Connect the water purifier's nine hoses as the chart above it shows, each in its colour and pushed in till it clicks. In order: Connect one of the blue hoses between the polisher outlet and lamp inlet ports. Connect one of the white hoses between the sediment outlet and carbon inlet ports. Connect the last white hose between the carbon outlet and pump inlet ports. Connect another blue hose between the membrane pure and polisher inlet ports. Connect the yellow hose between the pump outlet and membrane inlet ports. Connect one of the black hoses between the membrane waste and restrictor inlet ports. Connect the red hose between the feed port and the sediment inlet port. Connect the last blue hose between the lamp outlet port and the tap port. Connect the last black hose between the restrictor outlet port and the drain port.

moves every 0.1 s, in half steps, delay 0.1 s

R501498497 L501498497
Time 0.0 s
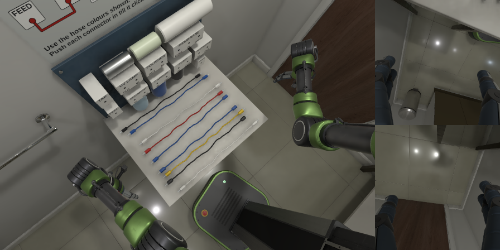C574 R633724362500600500419500559126t500425646i512574647m488574647e609660287 L436723247500600500581500441126t500575645i512426647m488426647e487637209

hold
L501498497
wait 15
R499498498t500501500i500499500m500499500 L501498497t500499500i500501500m500501500
R490496506507502503500t500509500i500491500m500491500 L497496502504496502500t500491500i500509500m500509500
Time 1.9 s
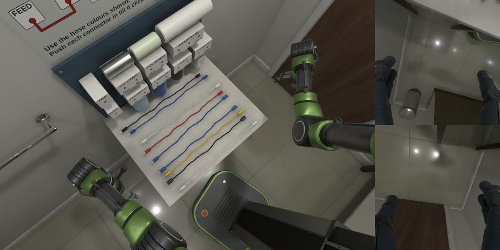C574 R634724362500600500419500559126t500425646i512574647m488574647e609660287 L436723247500600500581500441126t500575645i512426647m488426647e487637209

R477492516513504506500t500512500i500488500m500488500 L488492507508492505500t500488500i500512500m500512500
R457486530522506510500t500511500i500489500m500489500 L480488514514486508500t500489500i500511500m500511500
R443480541529510513500t500510499i500490499m500490499 L472482519519482512500t500489500i500511500m500511500
R431472548534512517500t500511500i500489500m500489500 L467478522522478513500t500489500i500511500m500511500
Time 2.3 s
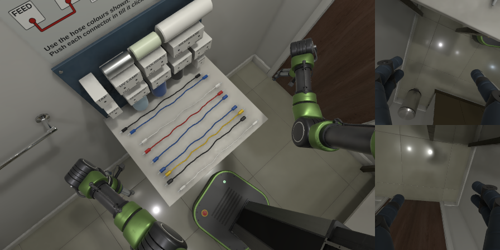C574 R628723366496600509421492561107t500437646i512561647m488561647e609660286 L433722249496600505584506446108t500563646i512438647m488438647e487637208

R426466552536514521500t500511500i500489500m500489500 L463474524523476512500t500489500i500511500m500511500
R421462552537514522500t500512500i500488500m500488500 L463470524524474513500t500489500i500511500m500511500
R418458549535514523500t500511498i500489497m500489497 L465466523524474513500t500489498i500511497m500511497
R414452547534514526500t500511493i500489492m500489492 L466462521524474513500t500489494i500511493m500511493
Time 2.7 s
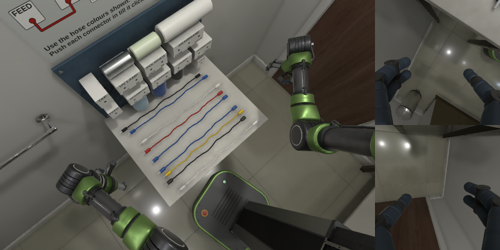C574 R614717376486594531429469563080t500451646i512548647m488548647e607661284 L426717254487597518590519461082t500550646i512451647m488451647e488640205

R413448545531514528500t500512487i500488486m500488486 L466458521525476511500t500488488i500512487m500512487
R411444542530514531500t500512486i500488487m500488487 L466454518527476510500t500488485i500512486m500512486
R411440537528516532500t500511490i500489491m500489491 L468454517527476510500t500489489i500511490m500511490
R407436532527516533500t500511495i500489496m500489496 L469450514527474510500t500489494i500511495m500511495
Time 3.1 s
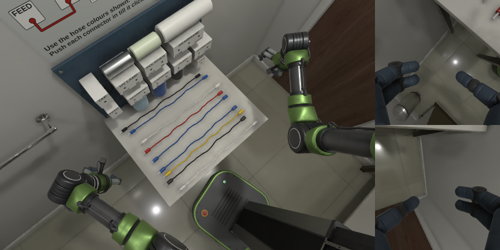C574 R600709384477585548440449561053t500464635i512534635m488534635e605662282 L420711258478593528593529477054t500537635i512466635m488466635e490643201

R407432528523516535500t500510498i500490498m500490498 L471446513526476508500t500490498i500510499m500510499
R407430523522514536500t500512499i500488499m500488499 L474444511526476508500t500487500i500512500m500512500
R406428519518514538500t500503498i500498499m500498499 L473440509527476507500t500497499i500502500m500502500
R406426514516514539500t500509496i500494498m500494498 L476438507527476507500t500491495i500506497m500506497
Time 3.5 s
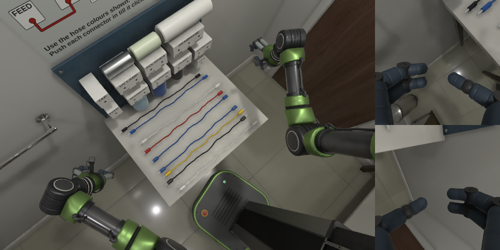C574 R581695391465568564462427557025t500478629i512520630m488520630e604662281 L414700262466586539593537499025t500522630i512479631m488479631e492646198

R405422508513512541500t500503500i500499500m500499500 L479436503529478506500t500497500i500502500m500502500
R407422500510512540500t500508497i500494498m500494498 L483432503528478504500t500491497i500507498m500507498
R407422497507510543500t500500502i500498501m500498501 L484432500528480504500t500500502i500501501m500501501
R408422490505510544500t500503499i500497499m500497499 L487428498528480504500t500497499i500503499m500503499
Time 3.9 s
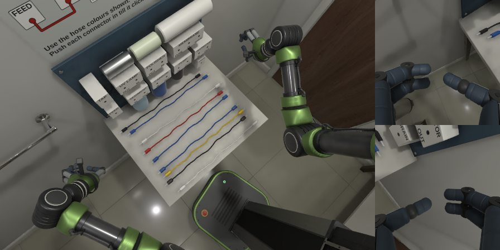C574 R563681393456553572486416553015t500484627i512517629m488517629e602662281 L410688263458577548590538519015t500515627i512484629m488484629e494648194

R410420486501510544500t500508496i500493498m500493498 L489428497528480504500t500492496i500507497m500507497
R412422478498508543500t500501500i500499500m500499500 L494426494529482501500t500499500i500501500m500501500
R413420475496506544500t500505498i500496499m500496499 L496424493529482501500t500495498i500504499m500504499
R416422469494504544500t500494504i500503502m500503502 L499424491529484501500t500506504i500497503m500497503
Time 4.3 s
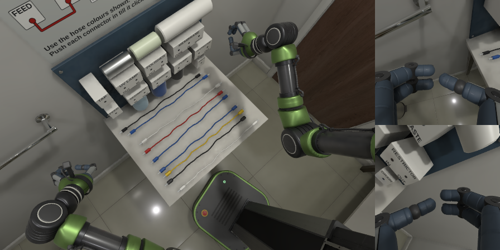C574 R548669391449542575509416553006t500489625i512512628m488512628e600662281 L408677263451568554587535535006t500511625i512488628m488488628e497651191

R418424465491502543500i500503502m500503502 L501424490529484501500
R420426460488502542500 L504422488528486500500i500497502m500497502
R422426456485500542500 L509422488528488500500
R423428450483498541500 L512422486528488500500
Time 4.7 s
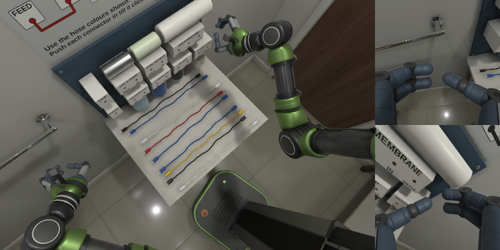C574 R531653384441530575535426558014t500484629i512515630m488515630e598662281 L408661262444557560582527550014t500516629i512485631m488485631e499653188

R426430447480496540500 L516422484528490500500
R431432443476494538500 L520424483529490499500
R433432440475494536500 L522424482528492497500
R438434435474492534500 L525424483527492498500
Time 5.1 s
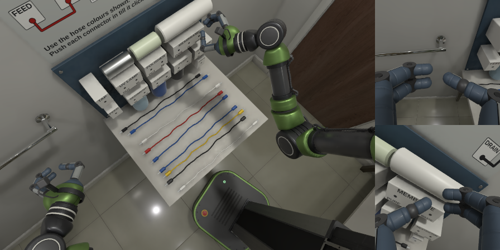C574 R517640375433525570549445567015t500483629i512515630m488515630e596661281 L410647259441547565579517560015t500516629i512485631m488485631e502655185

R438436432474490534500 L526426482527494498500
R443438429472488531500 L530426480525496499500
R446438425471486529500 L533428480524496497500
R449440423470484527500 L536428478524496497500
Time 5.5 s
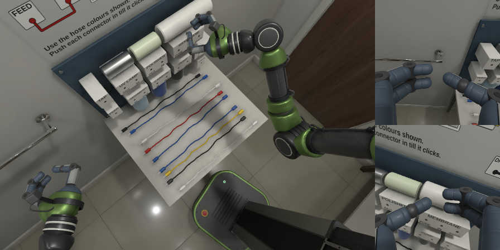C574 R505629362425522562554468578015t500483629i512515630m488515630e593661281 L415633256439537570576506564015t500516629i512485631m488485631e505657182

R453442421469482526500 L539428479526498496500
R456444419468482524500 L540432478524500497500
R460446419467480522500 L541434480524500497500
R467450422470480520500 L540438481521500499500
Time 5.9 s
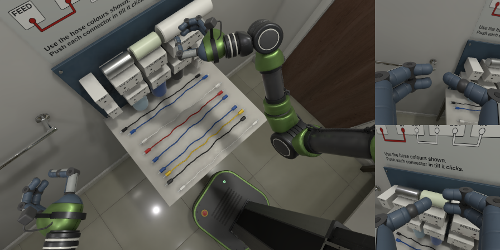C574 R496619348416521549549493587015t500483629i512515630m488515630e591660281 L422621253438528574575494565015t500516629i512485631m488485631e508658180

R474456429473482516500 L538446482518502499500
R480464444479486512500 L531458486515502498500
R486474457485488509500 L526468489511502498500
R493484474491492505500
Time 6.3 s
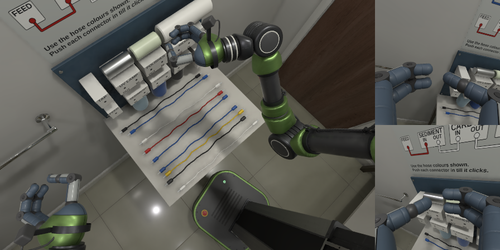C574 R492612337410520538541510591015t500483629i512515630m488515630e589660281 L427612250439521576576487564015t500516629i512485631m488485631e511659178

L507492496503500501500
L503498498
hold
hold
hold
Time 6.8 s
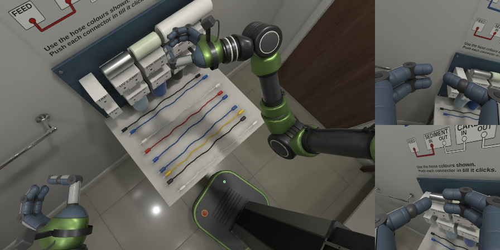C574 R490610334408520534537515592015t500483629i512515630m488515630e588660281 L429610249439519577576485564015t500516629i512485631m488485631e512659178

hold
R503498498 L503496498
R505498497
hold
R503498498 L503498498
hold
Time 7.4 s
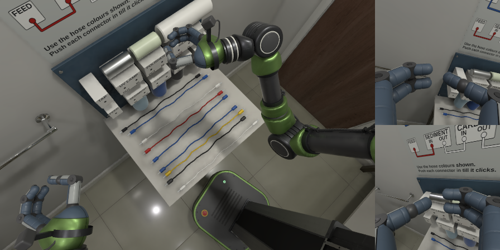C574 R491610333408520534537515592015t500483629i512515630m488515630e588660281 L429610249439519577576485564015t500516629i512485631m488485631e512659178

hold
B499499499
B495494489
B487484473
B478474456
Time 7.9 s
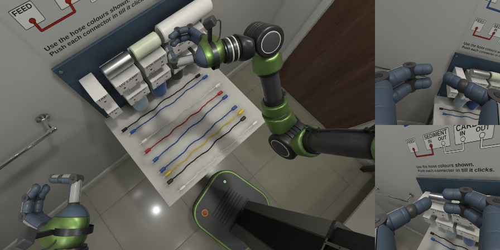C574 R493610335409520536539514591015t500483629i512515630m488515630e591660282 L430610251440519578577485562015t500516629i512485631m488485631e513659179

B473467445
B471466442
B473469448
B480476459
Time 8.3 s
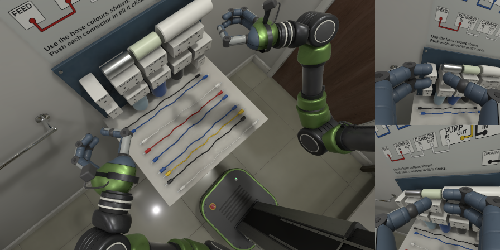C574 R526610350414520547550515585015t500483629i512515630m488515630e620660284 L453610275451519585584485552015t500516629i512485631m488485631e527660195

B489487477
hold
hold
hold
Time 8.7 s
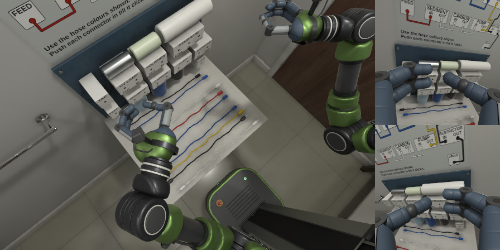C574 R554609358419519556558515580015t500483629i512515630m488515630e634660283 L474609291460519589589486543015t500517629i512485631m488485631e535659202

hold
hold
hold
hold
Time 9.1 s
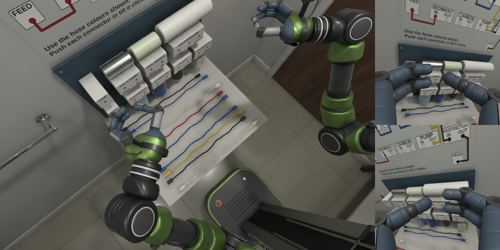C574 R551610358419520556559514580015t500483629i512515630m488515630e634660283 L471610291460519590589485543015t500517629i512485631m488485631e534659202

hold
hold
L493502497
hold
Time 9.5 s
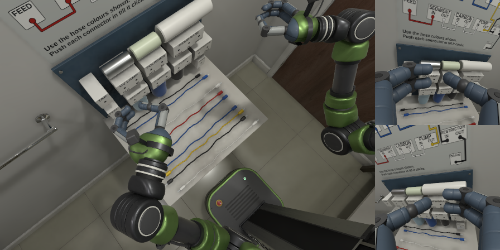C574 R553610358419520556558515580015t500483629i512515630m488515630e634660283 L472610291460519590589485543015t500517629i512485631m488485631e535659202

hold
R508500498 L506498499
R506506499e499508503 L506506499e498508501
R502516499e499518503 L502516499e498518501
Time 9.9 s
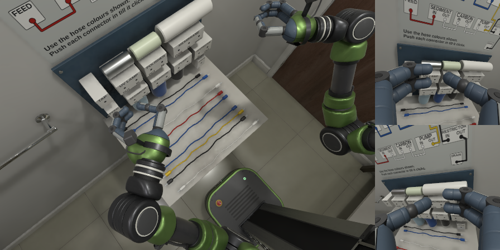C574 R552610358419520556559515580015t500483629i512515630m488515630e634660283 L472610291460519590589485543015t500517629i512485631m488485631e535659202

R499528498e498530504 L499530498e498530501
R499538498e499540503 L499538498e497540502
R501548497e500548500 L501548497e500548500
R502556499e502552496 L503556498e503552498
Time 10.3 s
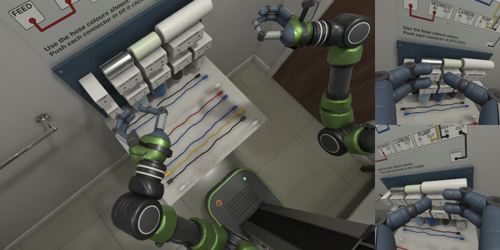C574 R552614358419520556559515580015t500483629i512515630m488515630e634665283 L472614291460519590589485543015t500517629i512485631m488485631e535664202

R503558498e501552495 L503558498e505552497
R503558498e502552496 L503556498e503552498
R503554498e500550500 L502552499e500550500
R502550499e498550501 L502550499e498550501
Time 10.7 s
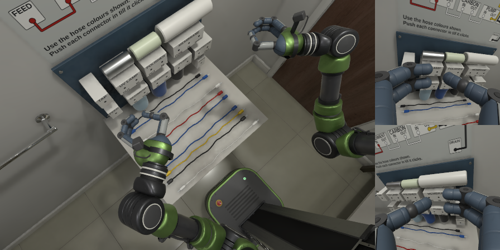C574 R552625358419519556558515580015t500483629i512515630m488515630e635674282 L472625291460519590589485543015t500517629i512485631m488485631e536674201

R501550497e498550501 L502550499e498550501
R501546497e498550504 L501546497e497550502
R501548497e499550503 L501546497e498550501
R502550499e498550501 L502548496e498550501
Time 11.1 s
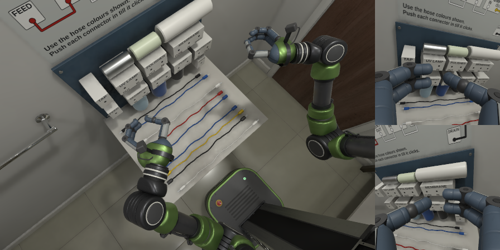C574 R552634358419520556559515580015t500483629i512515630m488515630e635684282 L472634291460519590589485543015t500517629i512485631m488485631e536683201

R502550499e499550503 L503548498e498550501
R503550498e498550501 L502550499e498550501
R503546498e499550503 L502548499e498550501
R502548499e498550501 L502550499e498550501
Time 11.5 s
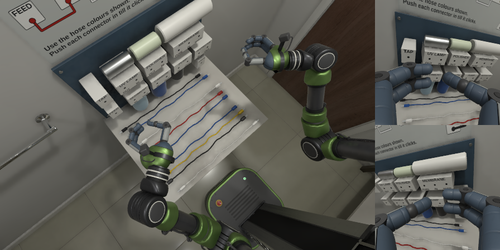C574 R552644358419520556559515580015t500483629i512515630m488515630e635693282 L472644291460519590589485543015t500517629i512485631m488485631e536692201

R502548499e498550501 L502550499e500550500
R501548497e499548503 L502546499e498548501
R501546497e498548501 L501546497e498548501
R501546497e499548503 L502544496e498548501
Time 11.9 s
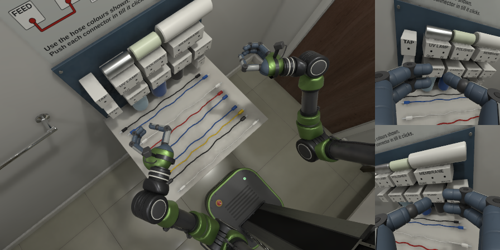C574 R552653358419520556559515580015t500483629i512515630m488515630e635702282 L472653291460519590589485543015t500517629i512485631m488485631e536701201

R502548499e498548501 L502548496e500550500
R502550499e500550500 L502550499e500550500
R503548498e498550501 L502548499e498550501
R503548498e498550501 L502548499e498550501
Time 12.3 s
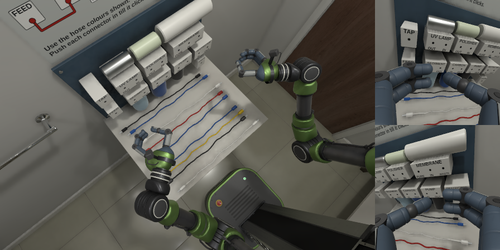C574 R552662358419520556559515580015t500483629i512515630m488515630e635711282 L472662291460519590589485543015t500517629i512485631m488485631e536710201

R502546499e499550503 L502546499e497550502
R502544499e498548504 L502544499e497548502
R502538499e495546508 L502538499e493546504
R501528497e496538509 L501528497e493538504
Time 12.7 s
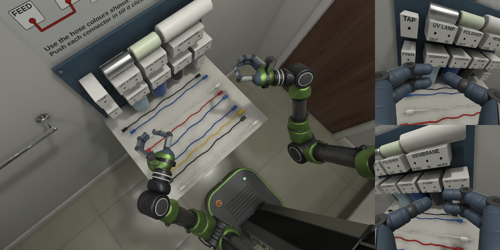C574 R552671358419520556559515580015t500483629i512515630m488515630e634720283 L472671291460519590589485543015t500517629i512485631m488485631e535719201

R501516497e497524507 L501518497e495524503
R501506497
hold
L503500498
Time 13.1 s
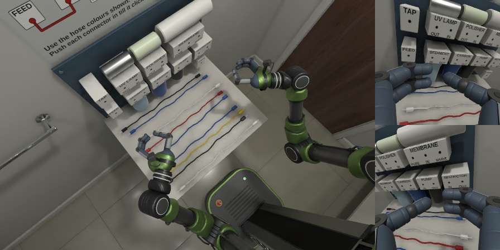C574 R552674358419520556559515580015t500483629i512515630m488515630e634725284 L472675291460519590589485543015t500517629i512485631m488485631e534724202

hold
hold
R502500499
R500504500499502498500 L500502500499498498500
R497510502495508496500 L498510504496492498500
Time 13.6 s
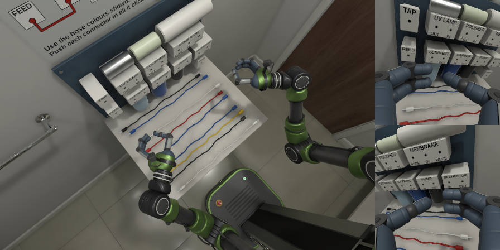C574 R552674358419520556559515580015t500483629i512515630m488515630e634725283 L472675291460519590589485543015t500517629i512485631m488485631e535724202

R491520505493516492500 L495520508490486495500
R485530509489522490500 L491530512486478492500
R482540513487528487500 L489538516484472489500
R479546515484532484500 L487544517483468487500
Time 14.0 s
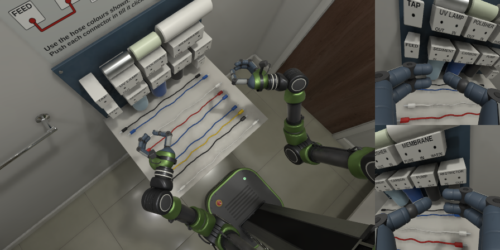C574 R551677359424524560564515576015t500483629i512515630m488515630e633725282 L471677292455524586586485549015t500517629i512485631m488485631e536724202

R476550514484534484500 L486548520481466488500
R474552515484536484500 L485550521480464486500
R474554515484536484500 L485552521480464486500
R474554518484538484500 L483552522483464487500
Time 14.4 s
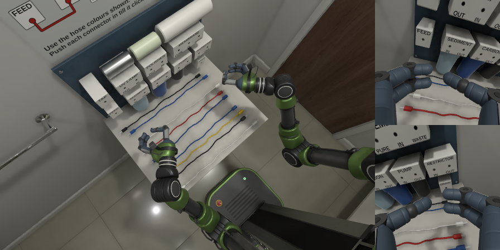C574 R546687363442539572581515557015t500483629i512515630m488515630e630725280 L467687296440539570571485569015t500517629i512485631m488485631e539725204

R474554518485538486500 L483554522483464487500
R473554516485538486500 L481554523483462487500
R471556518485538486500 L482556525481462488500
R471558518485538486500 L482558525482462490500
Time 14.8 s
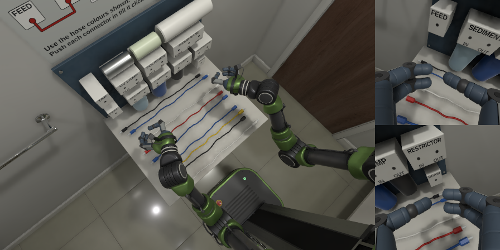C574 R542698366464551578593511535015t500483629i512515630m488515630e625724279 L464698300430551550552488584015t500517629i512485631m488485631e540724208

R469560519486538485500 L482560525482462490500
R469562519488536484500 L480560526483462491500
R467562520488536484500 L480562526483462491500
R470562520486538485500 L482562527483464491500
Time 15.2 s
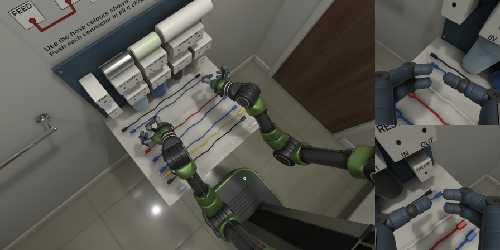C574 R537709370488560579599504512015t500483629i512515630m488515630e617722281 L460709304425561526530496595015t500517629i512485631m488485631e540723215

R470562520486538485500 L482564527482464490500
R470564520486538485500 L482564527482462490500
R467564520488538484500 L480562526480462491500
R467562520488538484500 L480562526481462492500
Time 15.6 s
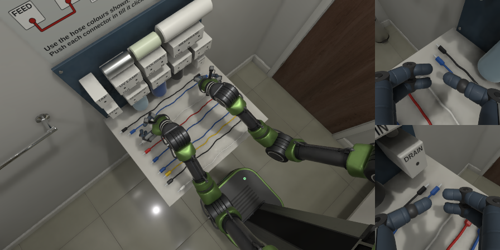C574 R531721374513567573599494488015t500483629i512515630m488515630e607716285 L456721309426567501507506600015t500517629i512485631m488485631e538719224

R469558519489536486500 L480560526481464492500
R474550515490532487500 L484554524484468493500
R479542512493526488500 L486544520487474494500
R485530509495520491500 L490532515491480496500
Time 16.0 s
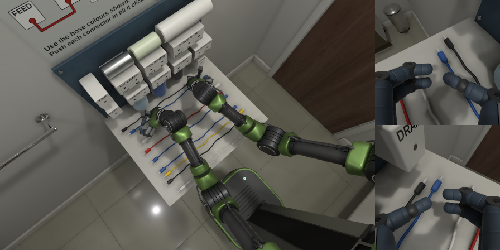C574 R527732377533569564594484468015t500483629i512515630m488515630e594707291 L452731313431569479487516598015t500517629i512485631m488485631e534711235

R490520506496514493500 L493520509495486499500
hold
hold
R502500496
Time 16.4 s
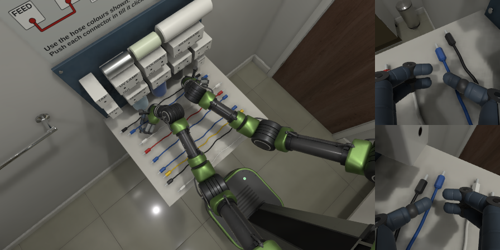C574 R524737379545569556588477457015t500483629i512515630m488515630e587699294 L450737315436569467475522594015t500517629i512485631m488485631e532706241

L502498499
hold
R504500502501500502500 L496500498
R509500511503500505500 L486502497
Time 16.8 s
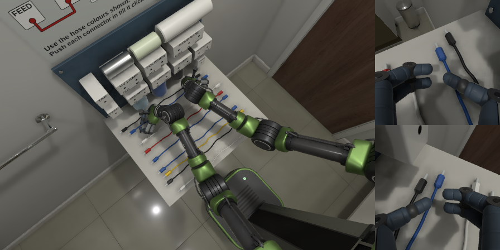C574 R524738379545569556588477458015t500483629i512515630m488515630e588699294 L450737315436569467475522594015t500517629i512485631m488485631e532706241

R517504520505500509500 L473506493
R526510531510498513500 L457512491
R531518535511498514500 L450520490
R532526534510498513500 L452526489
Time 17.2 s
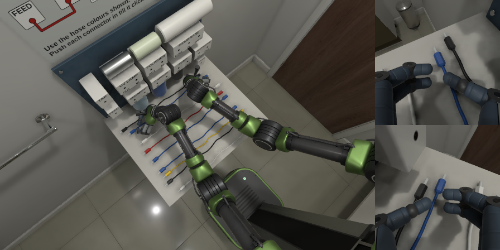C574 R525738382543569558588481457015t500483629i512515630m488515630e590702294 L447738315436569467475522594015t500517629i512485631m488485631e529705242

R524528528508498509500 L462528490
R518524517 L477524493
R512516504500500500500 L490518495
R512510493494500494500 L498512497
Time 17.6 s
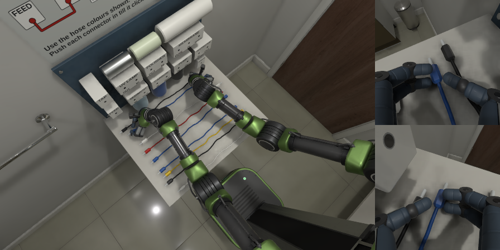C574 R530743388537569562590490457015t500483629i512515630m488515630e596706294 L438744313436569467475522594015t500517629i512485631m488485631e526703242

R512508486490500487500 L501508497
R515508482488500484500
R513510483488500484500t500500501
R510510489
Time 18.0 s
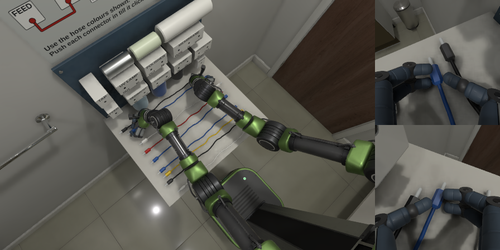C574 R532745386541569559589484458015t500484629i512515630m488515630e595705295 L437745313436569467475522594015t500517629i512485631m488485630e525703242

hold
R503506498498500497500i500498500m500498500 Lt500498500i500503500m500502501
Ri500495500m500495500 Lt500495500i500505500m500504501
Li500505500
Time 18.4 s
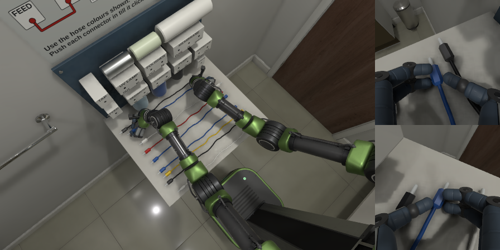C574 R533745385543570557589479459013t500485629i512515630m488515630e595705295 L437745313436569467475522594014t500516629i512485631m488485630e525703242

Ri500495500m500495500 Lt500500501i500505500m500502500
Ri500495500m500501500 L502506499t500502500i500505500m500500499
Ri500495500 Li500505500
Ri500495500 Li500505500
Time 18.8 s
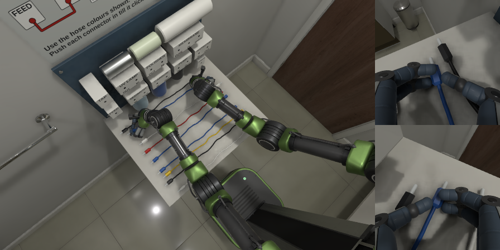C574 R533745385543570557589479459009t500485629i512510631m488512631e595705295 L438745313436569467475522594009t500514630i512491631m488485631e525702242

Rt500502499i500499499m500498499 Li500505500m500500501
Rt500509495i500495496m500492496 L503506498499500498500i500504501
Rt500515490i500491493m500487493 Li500504501
Rt500516489i500489493m500484492 Li500504501
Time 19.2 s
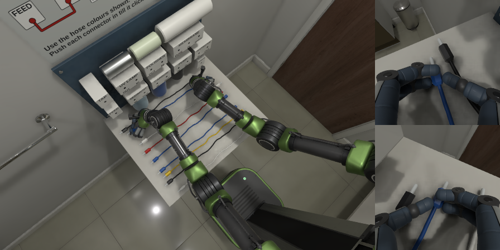C574 R533745385543570557589479459006t500487628i512506629m488513630e595705295 L437745313436569467475522594008t500516630i512496630m488485630e525702242

Rt500512491i500493496m500483491 Lt500494497i500503498m500504498
Rt500511494i500495498m500481490 Lt500487492i500507495m500510495
Lt500481487i500511492m500515492
hold
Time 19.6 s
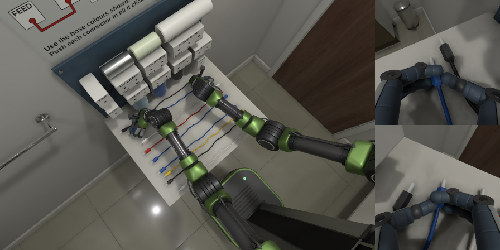C574 R533745385544570557589478459000t500491625i512499625m488514631e594704295 L437745313436569467475522594002t500512628i512500628m488486630e525702242

Ri500495497m500480489 Lm500516492
hold
Lt500488492
hold
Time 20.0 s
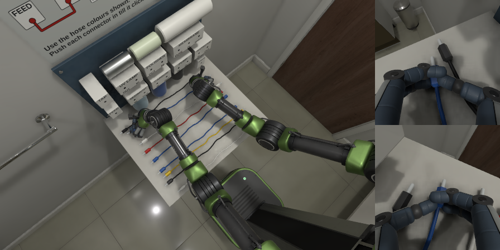C574 R533745385544570557588478459000t500491625i512498625m488513631e594704295 L437745313436569467476522594000t500508625i512503626m488485630e525702242

hold
R502500499
Rt500511494m500480487
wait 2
R502498499
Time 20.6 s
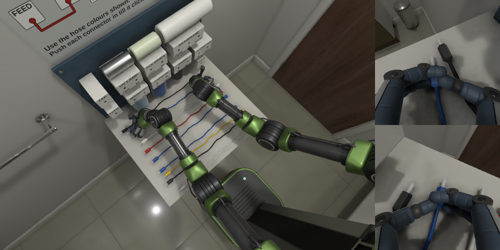C574 R533745385544570557588478459000t500491626i512498626m488513631e594704295 L437745313436569467476522594000t500508625i512503626m488485630e525702242

hold
Rt500511494i500495497m500479486
Lt500489492
Rt500509496i500496498m500483489
Rt500503498i500499499m500493496
Rt500499500i500501500m500501500
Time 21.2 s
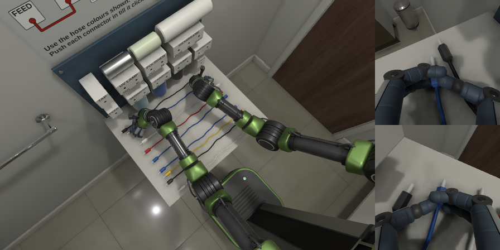C574 R533745385544570557588478459000t500491626i512498626m488513631e594704295 L437745313436569467476523594000t500508625i512503626m488485630e525702242

Rt500497500i500503500m500502500
Rt500496500i500504500m500504500
Rt500496500i500505500m500505500
Rt500499501i500507501m500503500
